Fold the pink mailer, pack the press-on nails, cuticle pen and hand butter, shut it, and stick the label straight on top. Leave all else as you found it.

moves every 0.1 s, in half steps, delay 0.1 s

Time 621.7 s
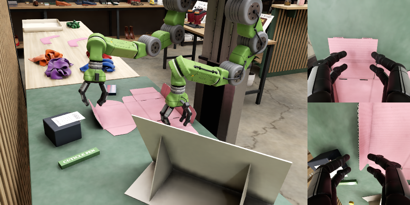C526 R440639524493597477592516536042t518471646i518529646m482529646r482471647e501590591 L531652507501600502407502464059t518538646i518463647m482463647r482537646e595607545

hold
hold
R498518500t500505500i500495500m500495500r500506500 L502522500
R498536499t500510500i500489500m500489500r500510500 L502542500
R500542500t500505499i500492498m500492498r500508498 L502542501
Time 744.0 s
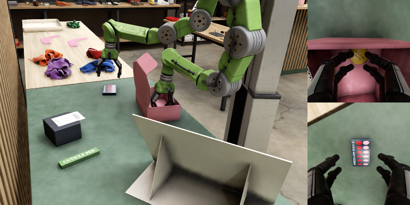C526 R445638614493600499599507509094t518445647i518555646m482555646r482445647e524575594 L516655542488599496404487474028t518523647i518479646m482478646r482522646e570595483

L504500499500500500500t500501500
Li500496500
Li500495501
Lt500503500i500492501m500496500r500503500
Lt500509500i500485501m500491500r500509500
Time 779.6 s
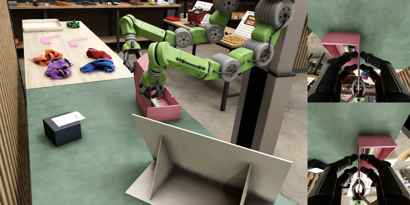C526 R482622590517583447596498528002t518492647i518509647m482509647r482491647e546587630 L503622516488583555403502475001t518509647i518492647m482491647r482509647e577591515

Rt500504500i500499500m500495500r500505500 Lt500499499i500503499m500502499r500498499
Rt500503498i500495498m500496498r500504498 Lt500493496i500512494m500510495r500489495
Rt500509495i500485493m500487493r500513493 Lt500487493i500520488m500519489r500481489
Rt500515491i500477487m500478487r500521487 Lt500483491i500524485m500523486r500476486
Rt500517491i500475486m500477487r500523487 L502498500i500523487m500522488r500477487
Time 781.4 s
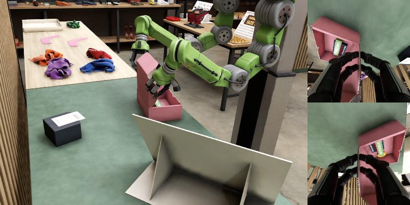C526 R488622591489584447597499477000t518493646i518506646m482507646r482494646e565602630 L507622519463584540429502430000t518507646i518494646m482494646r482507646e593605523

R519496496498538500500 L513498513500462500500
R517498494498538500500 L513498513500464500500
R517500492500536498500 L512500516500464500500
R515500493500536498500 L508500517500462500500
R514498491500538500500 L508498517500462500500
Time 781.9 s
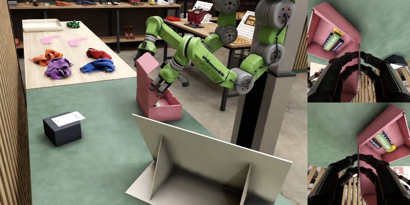C526 R491622589471584454584499445000t518493646i518506646m482507646r482494646e575607629 L510622522452584524457501410000t518507646i518494646m482494646r482507646e601611529

R514498489500538500500 L506498517500462500500
R514498489500536500500 L506498517500464500500
R514498489500536500500 L506500517500464500500
R514498489500538500500 L504500518500462500500
R511500487500538500500t500517491i500478488r500521488 L502500518500462500500
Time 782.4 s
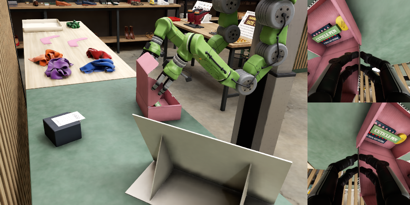C526 R494621587457584467560499420000t518493646i518506646m482507646r482494646e583610628 L511622526446584506490501400000t518507646i518494646m482494646r482507646e606613534

R511498485500536502500 L502498518500464500500
R509498486500536502500 L500498516500464500500
R509498486500538500500 L500498516500464500500
R509498484500538500500 L500498516498462500500
R507498484500534500500 L498498517498464500500
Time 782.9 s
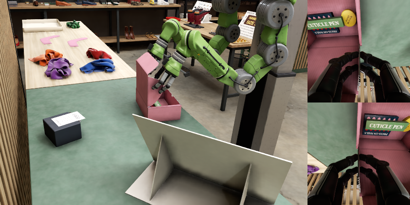C526 R496621583448584485529500404000t518494646i518507646m482507646r482494646e584610625 L511622529448584487525500403000t518507646i518494646m482494646r482507646e606614538

R504498491500520500500 L498498511500478500500
hold
hold
R504498501498500500500
hold
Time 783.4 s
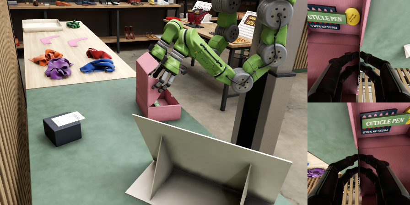C526 R496621582447584489520500402000t518494646i518507646m482507646r482494646e584610623 L510622530449584481534500406000t518507646i518494646m482494646r482507646e605613539

R502498500 L503500503
L505500503
hold
hold
hold
R515506505497500515500 L513506505497500513500
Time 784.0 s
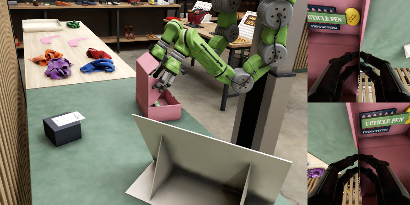C526 R496621582447584489520500402000t518494646i518507646m482507646r482494646e584610623 L510622531449584482534500406000t518507646i518494646m482494646r482507646e605613539

R527514508492500528500 L527514508492500528500
R533518509490500535500 L533518509490500535500
R532518507490500535500 L533520509490500535500
R528520506490500535500 L528522508492500535500
R524524507490500535500 L524524507492500535500
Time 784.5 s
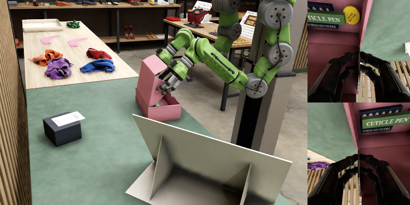C526 R501625584430569485520499402000t518494646i518507646m482507646r482494646e600617634 L516625532432569476534501406000t518507646i518494646m482494646r482507646e625619539

R524526507490500535500 L524528505490500535500
R524526507490500537500 L524528505490502535500
R520528508492498537500 L524530505490502535500
R518528508492496537500 L521532503490502537500
R516530507492496537500 L519532502488504536500i500522488r500479489
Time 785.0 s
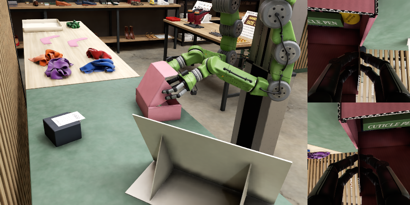C526 R507631586411540479522497402000t518494646i518507646m482507646r482494646e620617652 L522631533413540471532503405000t518507646i518494646m482494646r482507646e651618532

R515530505494496534500 L515532503489504533500
R511518502495498522500 L509522504494504520500
L505510503498502509500
hold
hold
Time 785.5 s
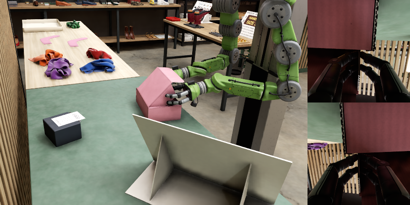C526 R509636586405521476524498403000t518494646i518507646m482507646r482494646e622617656 L524636534406521472530502405000t518507646i518494646m482494646r482507646e656617529

Lt500487494i500517492m500517492r500483492
R500498500 Lt500496498i500506497m500506497r500494497
Lt500501500i500499500m500499500r500501500
Lt500501500i500499500m500499500r500501500
Lt500501500i500498500m500498500r500501500
Lt500502500i500498500m500498500r500502500
Lt500505500i500493500m500494500r500505500
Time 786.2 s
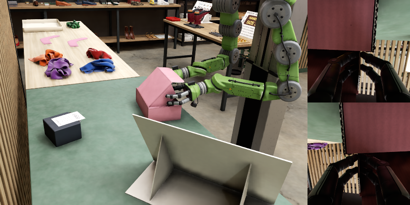C526 R509636586405521476524498403000t518494646i518507646m482507646r482494646e622617656 L524636534406521471530502405002t518510647i518492646m482491646r482510647e656617529

Lt500510499i500490500m500490500r500510499
Lt500510499i500491500r500508500
Lt500504500
L504498501i500497500
L528492508
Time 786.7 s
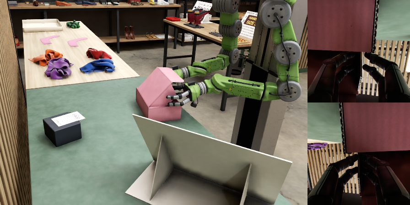C526 R509636586405521476524498403000t518494646i518507646m482507646r482494646e622617656 L524636534406521471530502405022t518521646i518482646m482482646r482519646e656617529

L555488514498502499500
L566484518
L568486519498502500500
L575490524497506495500
L579490531493510489500t500498500i500502500m500502500r500497500
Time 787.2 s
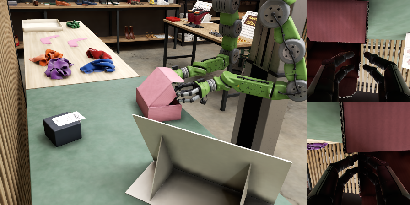C526 R509636586405521476524498403000t518494646i518507646m482507646r482494646e622617656 L539633539406522473528501404022t518520646i518481646m482481646r482519647e664610513

L559468542488514484500t500496500i500504500m500504500r500495500
L533440554483516479500t500496500i500504500m500504500r500495500
R500500500e500502500 L516422562480516474500t500496500i500504500m500505500r500495500e437504486
L511416567480516474500t500498500i500502500m500501500r500499500e432512518
Re500498500 L509412568480516474500t500496499i500506498m500506498r500493498e430520545
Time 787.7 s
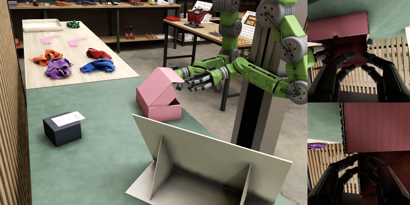C526 R509636586405521476524498403000t518494646i518507646m482507646r482494646e622617656 L551620552408536482513484402013t518515646i518485646m482486646r482513647e651608502

Rt501517490m500477487r500520489e500502500 L506418562480518474500t500499500i500501500m500502500r500499500e438522568
Re500506500 L487444534484522473500t500497499i500505498m500506498r500494498e479510570
Re500506500 L464470506490526474500t500491497i500513495m500513495r500487495e514498571
L450482489494526475500t500499500i500501500m500501500r500498500e520498578
Re500498500 L447482485497526476500t500496499i500506498m500506498r500494498e497498583
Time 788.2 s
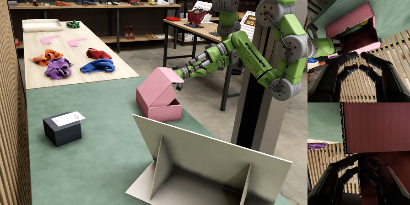C526 R509636586405521476524498403000t519494646i518507646m482507646r482494646e622617656 L547606561417555493488470405000t518508644i518494643m482493644r482506644e646610521

Re500502500 L448482487497528478500t500504502i500494503m500495502r500506502e467498579
Re500506500 L446486488495528477500e440496571
L445484486495528477500
L447484485495528477500
L447484485495528477500
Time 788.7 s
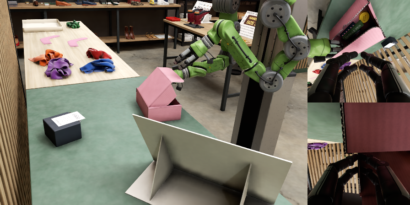C526 R509636586405521476524498403000t519494646i518507646m482507646r482494646e622618656 L533603558432572509459472413007t518512647i518489646m482489646r482511646e630607538

L447486485495528477500
L447486485495526477500
L449486485495526477500
L454492488495528477500
L459502491495528477500
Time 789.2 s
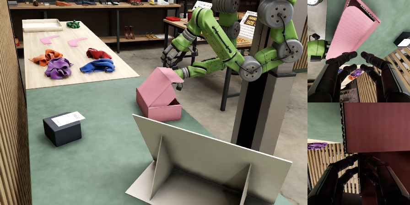C526 R509636586405521476524498403000t519494646i518507646m482507646r482494646e622618656 L520600554454586520433481429007t518512647i518489646m482488646r482512647e605595539

L470516495495526477500
L479528497497526476500
L485534497497528476500
L485536497497528478500
L485536499495526479500
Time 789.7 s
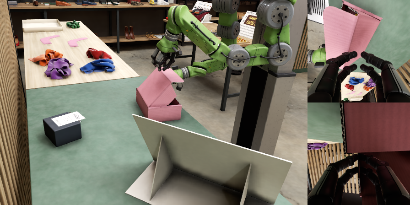C526 R509636586405521476524498403000t519494646i518507646m482507646r482494646e622618656 L514605553478594526415495447007t518512647i518489646m482488646r482512647e594585538

L485536499495526479500
L484534500495528479500
L486532501497526478500
Re500500502 L494520501497516486500e472470502
L500506500
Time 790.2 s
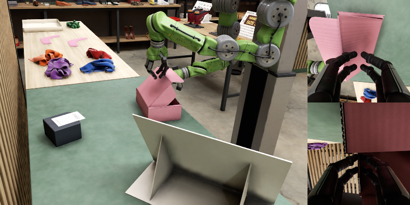C526 R509636586405521476524498403000t519494646i518507646m482507646r482494646e622618656 L510616553507597524405514472007t518512647i518489646m482488646r482512647e579574538

hold
hold
hold
L506504501
L511508502
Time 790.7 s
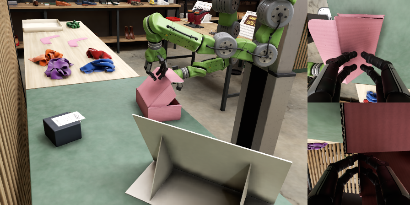C526 R509636586405521476524498403000t519494646i518507646m482507646r482494646e622618656 L510616553507597523405514472007t518512647i518489646m482488646r482512647e580574538

L513508503
Rt500513494i500483492m500482491r500516492 L513508501
Rt500504498i500494497m500494497r500505497 L508506500
Rt500499500i500501500m500501500r500499500 L504502501
Rt500499500m500501500r500499500
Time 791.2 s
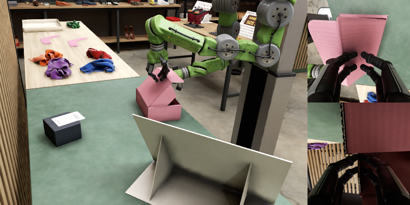C526 R509636586405521476524498403000t519492646i518507646m482508646r482493646e622618656 L512618554507597523405514472006t518512647i518489646m482488646r482512647e582576539

Rt500499500i500502500m500502500r500499500 Li500498501
Rt500499500i500502500m500502500r500498500
Rt500495499i500506500m500506500r500494500
Rt500490499i500510500m500509500r500489500 Li500497501
Rt500490499r500491500
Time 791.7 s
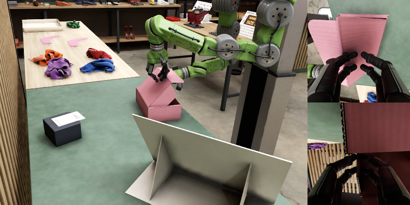C526 R509636586405521476524498403008t519488646i518511646m482513646r482489646e622618656 L512618554507597523405514472006t518512647i518489646m482488646r482512647e582576539

Rt500495500
R507498503t500499501 Li500496501
R530492507500498500500
R557488514
R570484519500498502500 Li500496502
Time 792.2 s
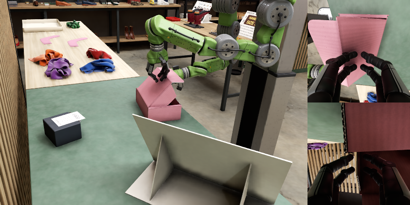C526 R513635587405521475525498403022t519480647i518519646m482519646r482481646e624615662 L512618554507597523405514472007t518512647i518489646m482488646r482512647e582576539

R570486519502498500500t500497500i500504500m500503500r500497500
R575498514504498489500t500492500i500509501m500509501r500491501
R578514507506498480500t500490500i500511501m500510501r500489501
R563528490508496472500i500508500m500508500r500492500
R546536469508496465500 Li500499500
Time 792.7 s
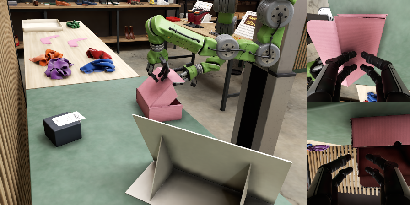C526 R533636591409531474527498404039t519472647i518527647m482527647r482473647e616609679 L512618554507597523405514472009t518512647i518487647m482488646r482512647e582576539

R535540455508496463500
R529540448510494463500
R523530448510494463500
R516520447508494463500 Li500500501
R512512446508496463500 Li500501500
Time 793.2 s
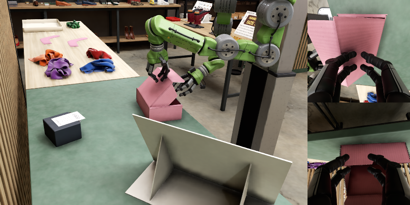C526 R541646579425561474530497405044t519470647i518530646m482530646r482470647e611616666 L512618554507597523405514472009t518512647i518487647m482488646r482512647e582576539

R506510447508496465500
R491506461505496476500
R479500480502498489500 L504500499
R484498493 L506508501
L511516504i500499500
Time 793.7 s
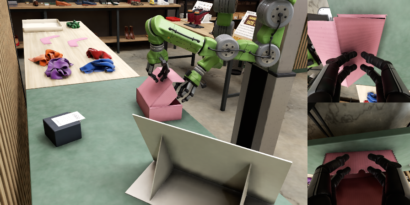C526 R539649569440576476532495405044t519470647i518530646m482530646r482470647e609620651 L512618554507597523405514472007t518512647i518489647m482488646r482512647e583576539

L511522504
L509524504
L509526502i500497501
L506524501i500496501
L504516501
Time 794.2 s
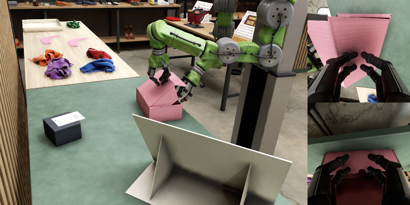C526 R539649569440576476532495405044t519470647i518530646m482530646r482470647e609620651 L514624554507597523405514472006t518512647i518490646m482488646r482512647e585581539

Li500496501
hold
Li500496502
R507496503501500498500t500497500i500503500m500503500r500497500
R533484509505500485500t500495500i500505500m500505500r500494500
R557470514508500472500m500505500r500495500 Li500496502
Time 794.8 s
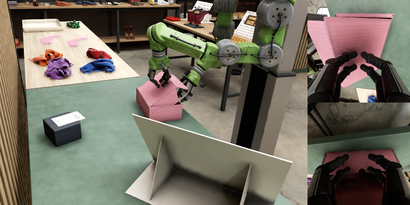C526 R542647570444579477531494405048t519468647i518532646m482532646r482468647e609620651 L514625554507597523405514472007t518512647i518489646m482488646r482512647e585581539

R545464510511500467500
R523466503512500464500 Li500496502
R509468496512500462500
R509468494512500462500
R507468494510500465500
